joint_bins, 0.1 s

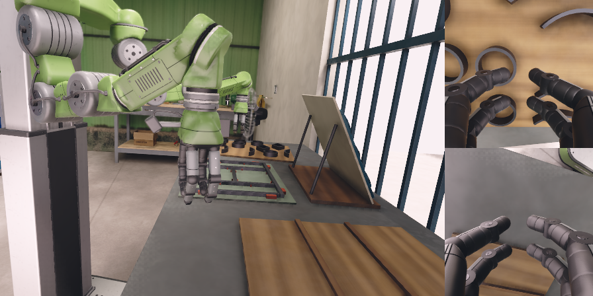R joints 23 6 83 26 114 155 -27, 522 -383 126, 0 0 -100, -47 88 0, 17, tips 18 -16 147, 18 17 147, -18 16 146, -18 -16 146. L joints 43 32 54 22 53 -139 101, 489 581 101, -1 -1 -100, 3 -100 1, 20, tips 18 18 147, 18 -18 147, -18 -18 147, -18 18 147. Torso joints 689. Base. Camera 639 -847 314, -16 97 -21, 98 17 7

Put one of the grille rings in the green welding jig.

128 128 128 128 128 128 128 34 128 128 128 128 128 128 128 128 128 128 128 128 128 128 121 131 123 136 122 39 128 128 128 128 128 128 128 128 128 128 128 128 128 128 128 128
